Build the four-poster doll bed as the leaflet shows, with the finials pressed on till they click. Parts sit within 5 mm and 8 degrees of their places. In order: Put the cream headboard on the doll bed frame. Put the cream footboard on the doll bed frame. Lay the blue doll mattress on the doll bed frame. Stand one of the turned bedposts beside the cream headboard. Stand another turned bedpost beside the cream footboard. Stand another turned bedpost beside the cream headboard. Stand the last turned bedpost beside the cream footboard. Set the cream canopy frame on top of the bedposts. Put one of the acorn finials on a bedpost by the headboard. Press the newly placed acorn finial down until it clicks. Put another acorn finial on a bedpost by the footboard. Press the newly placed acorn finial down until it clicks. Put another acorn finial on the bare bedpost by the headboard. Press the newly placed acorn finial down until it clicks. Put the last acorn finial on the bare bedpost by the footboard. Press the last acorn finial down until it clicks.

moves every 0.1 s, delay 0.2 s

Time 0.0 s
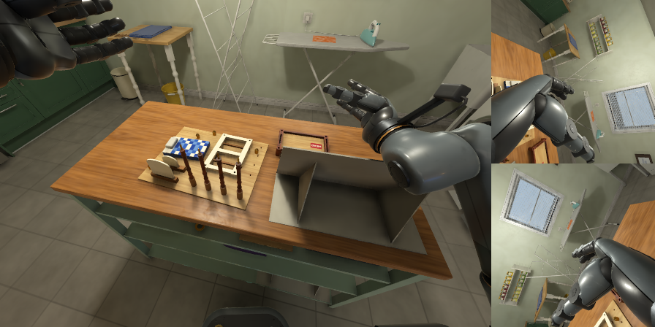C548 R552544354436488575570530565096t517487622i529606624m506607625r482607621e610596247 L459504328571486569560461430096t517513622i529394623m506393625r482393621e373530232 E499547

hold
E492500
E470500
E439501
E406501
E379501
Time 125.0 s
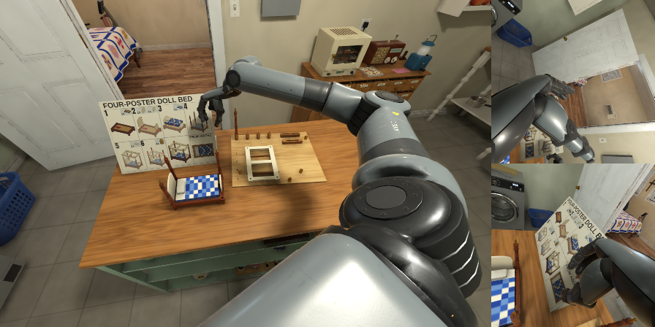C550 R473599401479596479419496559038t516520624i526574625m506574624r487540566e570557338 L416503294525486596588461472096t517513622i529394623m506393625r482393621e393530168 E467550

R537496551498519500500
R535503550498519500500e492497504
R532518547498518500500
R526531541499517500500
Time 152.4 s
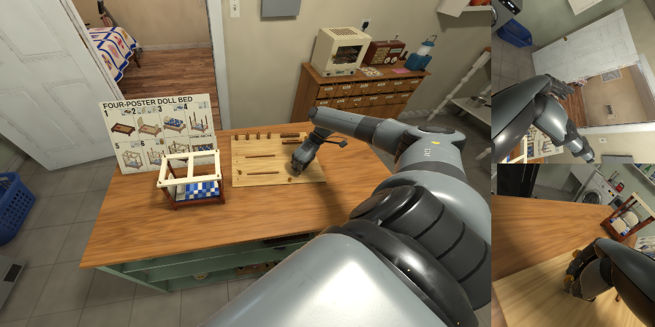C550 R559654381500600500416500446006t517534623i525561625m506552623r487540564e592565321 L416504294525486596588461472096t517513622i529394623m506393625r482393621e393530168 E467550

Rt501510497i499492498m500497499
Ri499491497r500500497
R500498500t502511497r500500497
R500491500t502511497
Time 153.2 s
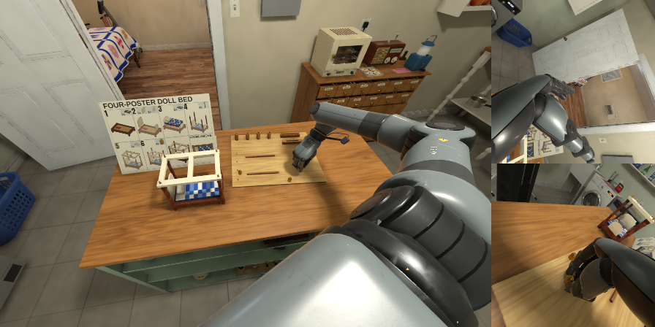C550 R558645380500600500416500445004t516535623i525560625m506551623r487541558e595560320 L416504294525486596588461472096t517513622i529394623m506393625r482393621e393530167 E467550

R464453496t502514496i499488496r500501499
R454460495r500501499e498482504
R448467495500499501500r500501499e495491507
R444474494e490502510
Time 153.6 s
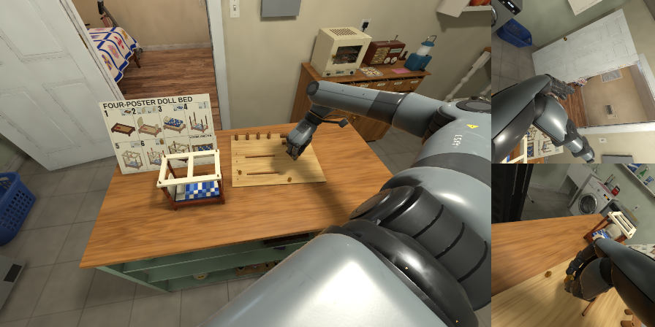C550 R544625379501600500416501445003t516535623i525561625m506550623r487542557e596549320 L416504294525486596588461472096t517513622i529394623m506393625r482393621e393530168 E467550

R441478494
R440482494
R440484494
R440484493500499500500
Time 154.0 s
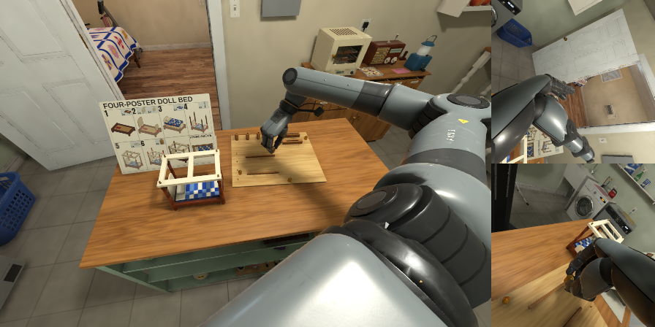C550 R518615376500600500417500444003t516535623i525561625m506550623r486543556e590552326 L416504294525486596588461472096t517513622i529394623m506393625r482393621e393530168 E467550

R440484493
R440484494e467510520
R440484494501500501500e463507520
R440483493e460508518
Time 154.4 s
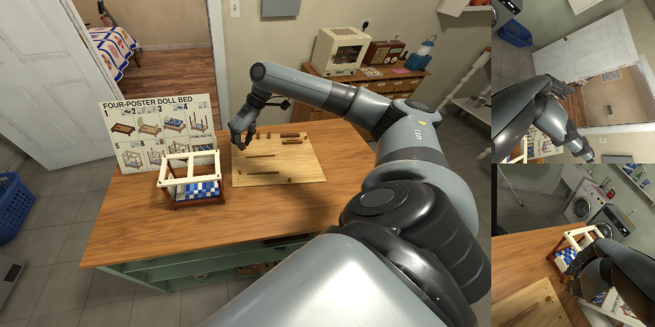C550 R492608373501600499418500443003t516535623i525561625m506550623r486543556e577559334 L416504294525486596588461472096t517513622i529394623m506393625r482393621e393530168 E467550

R440484493e457506516
R441485494e454503514
R440486494e450500512
R440489493501499501500t504513495i499487495m500499499e449499508
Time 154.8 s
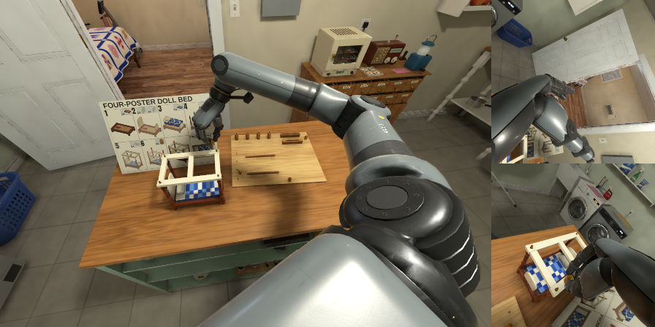C550 R465601371501600499418500443003t516535623i525561625m506550623r486543556e557561342 L416503294525486596588461472096t517513622i529394623m506393625r482393621e393530168 E467550

R439494493e446498504
R443505494
R449516495
R467523497
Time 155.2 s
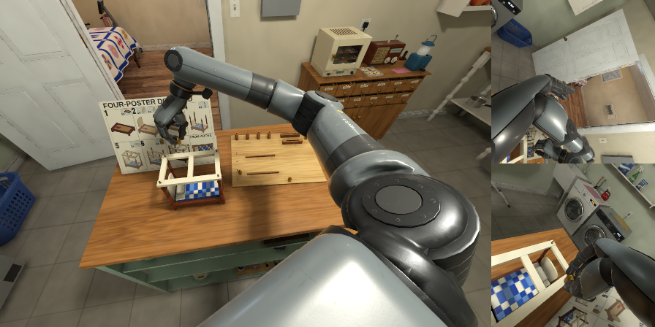C550 R439599368501600499418501442004t517535623i525560625m506550623r486543556e534560344 L416504294525486596588461472096t517513622i529394623m506393625r482393621e393530168 E467550

R486524499
R497516500
hold
Rt503514496m500500501
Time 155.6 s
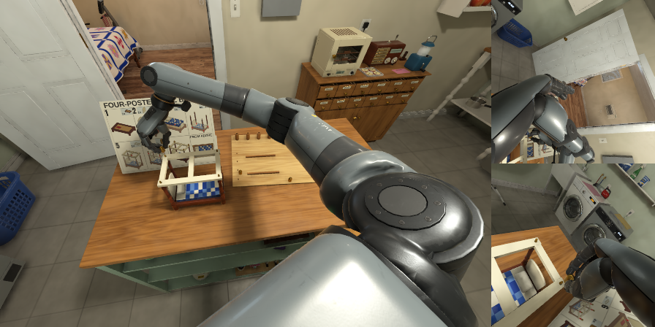C550 R430607367501600499418501443004t517535623i525560625m506550623r486543556e525563342 L416504294525486596588461472096t517513622i529394623m506393625r482393621e394530168 E467550

hold
R500501500
R499502499
R499503498
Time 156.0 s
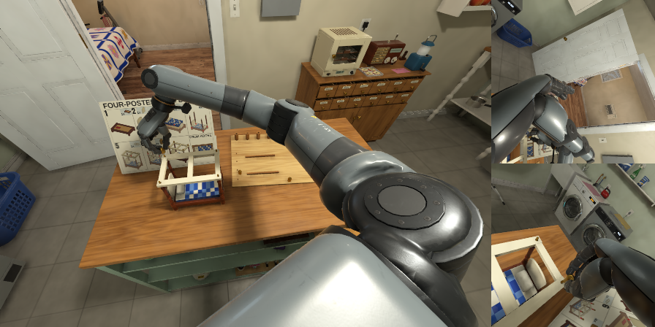C550 R429608367500600500418500443004t517535623i525560625m506550624r486543556e525564342 L416504294525486596588461472096t517513622i529394623m506393625r482393621e393530168 E467550

R499504498
R499504498
R499505499
R500505499
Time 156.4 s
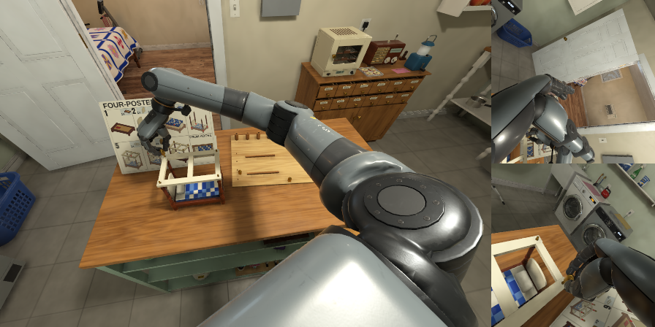C550 R429609366500600500418500443004t517535623i525560625m506550624r486543556e524564341 L416503294525486596588461472096t517513622i529394623m506393625r482393621e393530168 E467550

R500505500
R500505500
R501506500
R501506500
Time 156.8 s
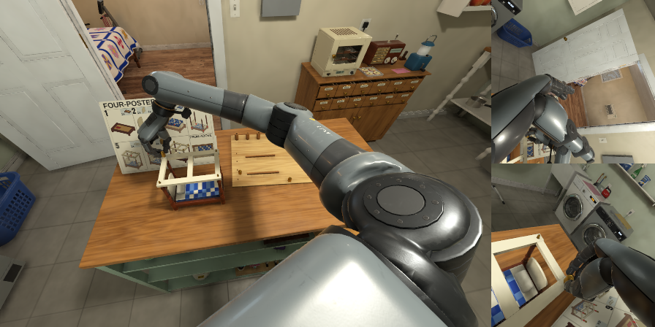C550 R429611366500600500418500443004t517535623i525560625m506550624r486543556e524565341 L416503294525486596588461472096t517513622i529394623m506393625r482393621e393530168 E467550

R500506500
R500500500
hold
hold
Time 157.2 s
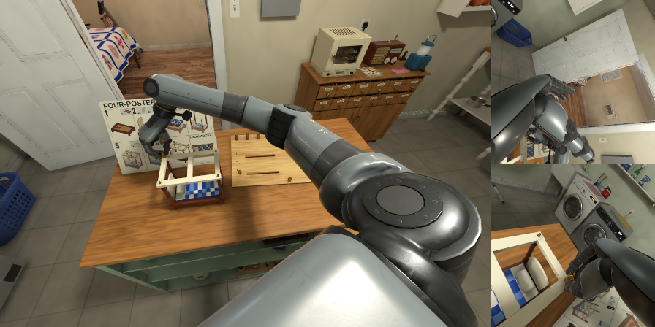C550 R429612366500600500418500443004t517535623i525560625m506550624r486543556e524566341 L416503294525486596588461472096t517513622i529394623m506393625r482393621e393530168 E467550

hold
hold
hold
R500500501t502509497i499491497
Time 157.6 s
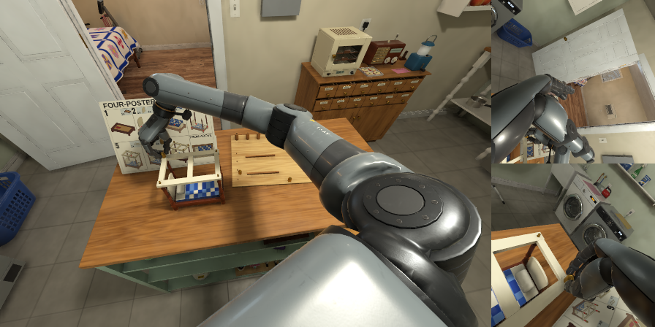C550 R429612366500600500418500443004t517535623i525560625m506550624r486543556e524566341 L416503294525486596588461472096t517513622i529394623m506393625r482393621e393530168 E467550

R500499501t500502500i500498500
Rt500499500i500501500m500501500
R500498500t500499500i500501500m500502500
R500497500t500498500i500502500m500503500
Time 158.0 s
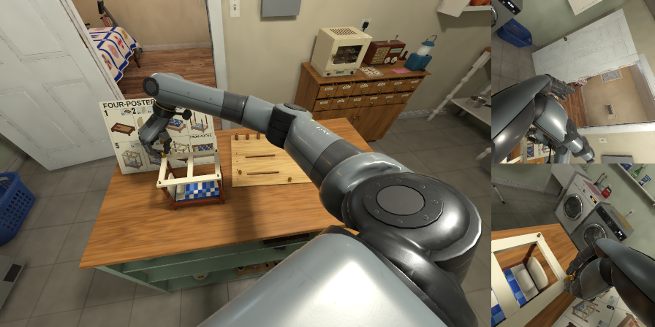C550 R429612366500600500418500443006t516534624i525561625m506551624r486543556e524566341 L416504294525486596588461472096t517513622i529394623m506393625r482393621e393530168 E467550

R500496500t500498500i500502500m500503500
Rt500496500i500504500m500508501r500499502
Rm500510501r500498506
Rt501499500i500500499r500498508
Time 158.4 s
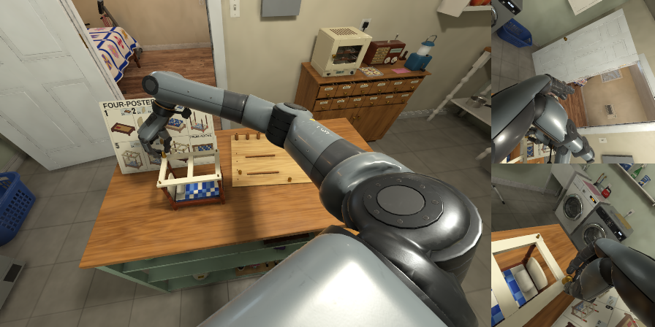C550 R429611366500600500418500443011t516531624i525564625m506555624r486542557e524565341 L416503294525486596588461472096t517513622i529394623m506393625r482393621e393530168 E467550

Rr500498506
R500499499t500504500i500496500m500496500r500500505
R501497499t500506500i500496500r500500503
R501495500i500496500m500495500
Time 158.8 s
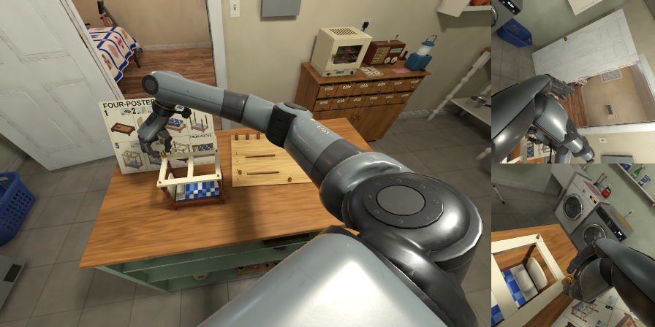C550 R429611366500600500418500443016t517531624i525564624m506562625r487540565e524565341 L416504294525486596588461472096t517513622i529394623m506393625r482393621e393530168 E467550

R501494500t500505500i500495500m500495500
R501494499t500504500i500495500m500495500
R501495499t500504500i500495500m500495500
R501495499t500504500i499495500m500496500
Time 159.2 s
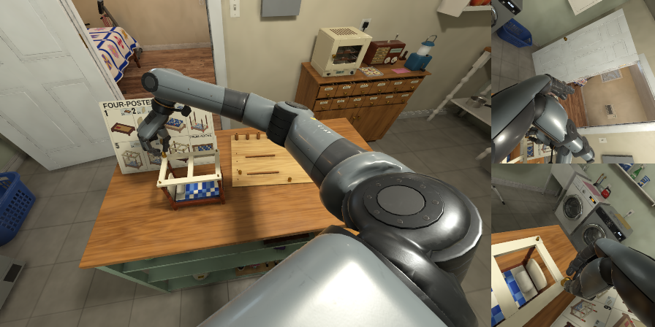C550 R429608366500600500418500443003t517537624i525558625m506555625r487540566e525564342 L416504294525486596588461472096t517513622i529394623m506393625r482393621e393530168 E467550

R501498500t500504500i500495500
R500502500t500505498i500497499m500497498
R500505500t502516494i499492497m500492496r500500498
R500506500t503523490i499489495m500489494r500500497
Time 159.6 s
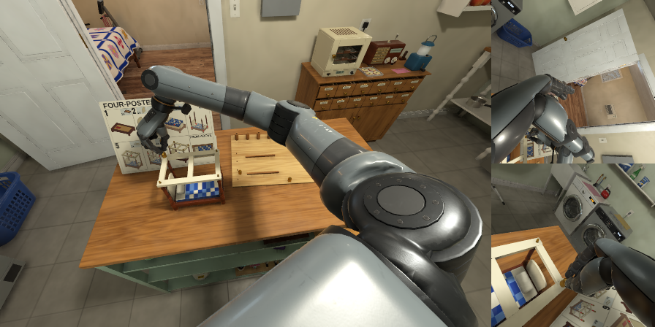C550 R429608366500600500418500443000t517541624i524553625m506551625r487540566e525564342 L416503294525486596588461472096t517513622i529394623m506393625r482393621e393530168 E467550

R500506500t502514495i499493497m500494497
R501507500t501506498i500496499m500497499r500500497
R501509500t501504499i500497499r500500497
R501510501m500498500r500501498
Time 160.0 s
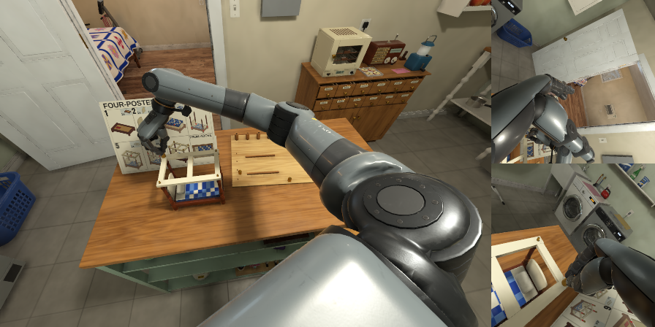C550 R429609366500600500418500443000t517543623i524553625m506549623r487540563e525565342 L416503294525486596588461472096t517513622i529394623m506393625r482393621e393530168 E467550

R501512501r500501500
R501514501
R500501502r500500501
R500501502
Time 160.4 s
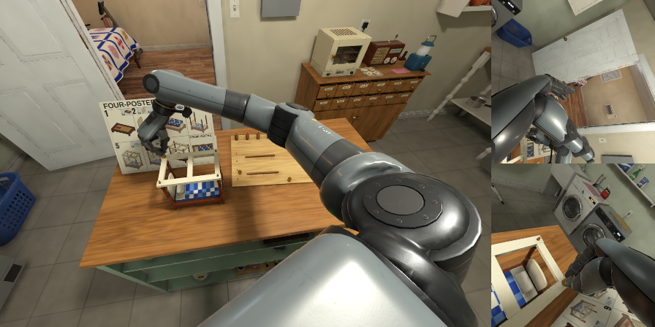C550 R429609366499600500418499443000t517542623i524553625m506548623r487541562e525566342 L416503294525486596588462472096t517513622i529394623m506393625r482393621e393530168 E467550

R499502501500500500500m500498499
Rr500500501
R501502500
hold
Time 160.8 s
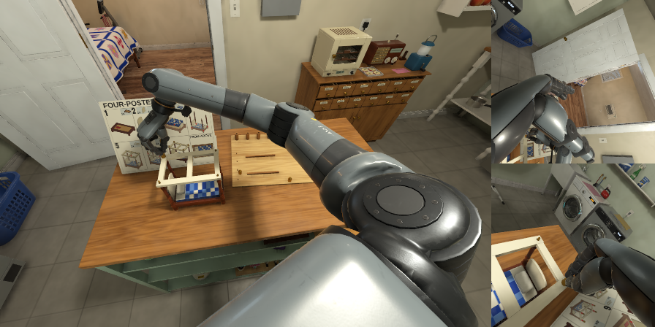C550 R429609365500600500418500443000t517542623i524554625m506548624r487541563e525565341 L416504294525486596588461472096t517513622i529394623m506393625r482393621e393530168 E467550

hold
R501493500t500503499i500497499m500502500r500499501
R503484501t500501500i500499500m500503500r500499502
R510474503t500495500i500503500m500506500r500500503
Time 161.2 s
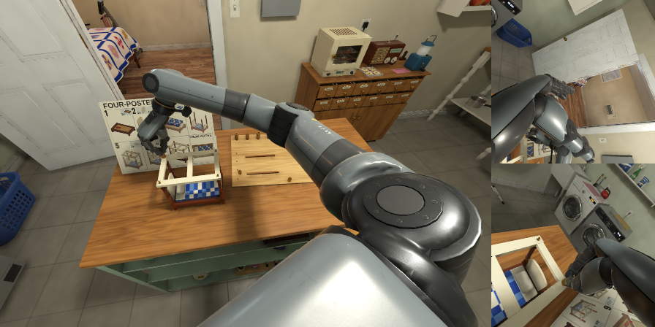C550 R429608365500600500418500443000t517542623i524553625m506549624r487541563e526565342 L416503294525486596588461472096t517513622i529394623m506393625r482393621e393530168 E467550

R521470504t500490500i501510500m500510500r500500502
R538473508t500485500i501513500m500514500
R553480512499501499500t500484500i501515500m500516500r500500501
R560487514e550493501
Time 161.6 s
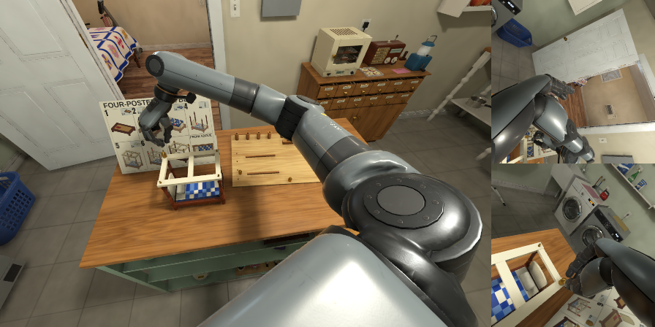C550 R439596368500600501418500443010t517534623i525561625m506559624r487540566e535562344 L416504294525486596588461472096t517513622i529394623m506393625r482393621e393530168 E467550

R561492514m500507501
R561499513
R558508513
R554522512499501500500
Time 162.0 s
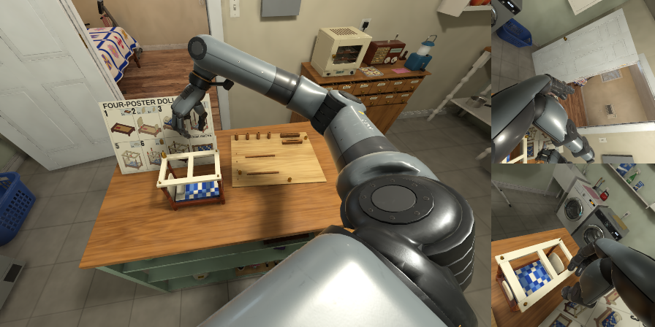C550 R461592373500600500418500443031t517523623i526571625m506571624r487540567e551560343 L416504294525486596588461472096t517513622i529394623m506393625r482393621e393530167 E467550

R548535511
R538547509e523509489
R528554507e514512491
R519557504e507516492
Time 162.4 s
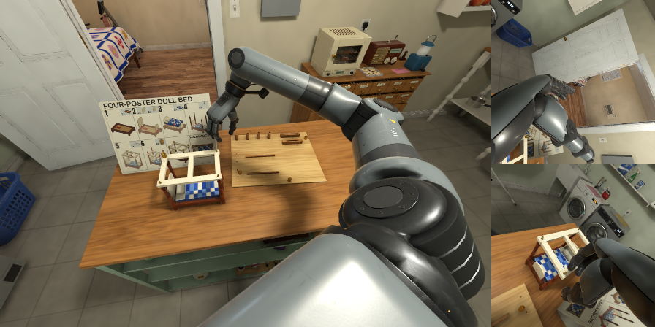C550 R484604378499600500417499444032t517523623i526571625m506571625r487541567e568561338 L416504294525486596588461472096t517513622i529394623m506393625r482393621e393530168 E467550

R513559502500501499500
R508560501
R505556501
R503544500
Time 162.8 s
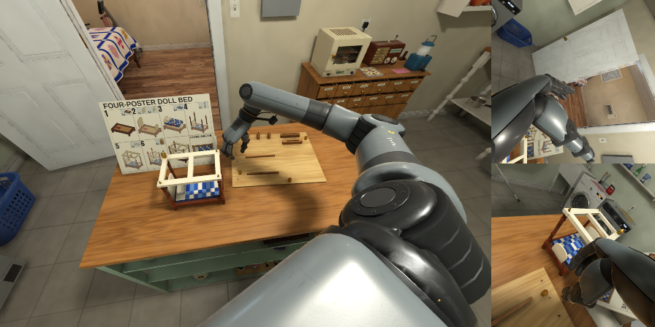C550 R492633380500600499416500445032t517523623i526571625m506571625r487541567e571571334 L416504294525486596588461472096t517513622i529394623m506393625r482393621e393530168 E467550

R501529500
R501514500
hold
hold
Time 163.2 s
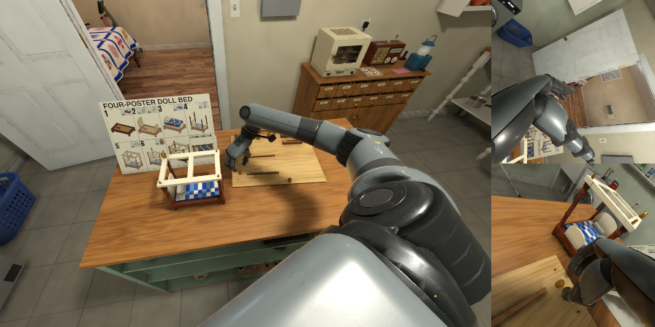C550 R493647379500600499416500445032t517523623i526571625m506571625r487541567e568577333 L416504294525486596588461472096t517513622i529394623m506393625r482393621e393530167 E467550

hold
R500503499t500503500i500497500m500497500
R500507498t500505500i500495500m500494500
R500510498
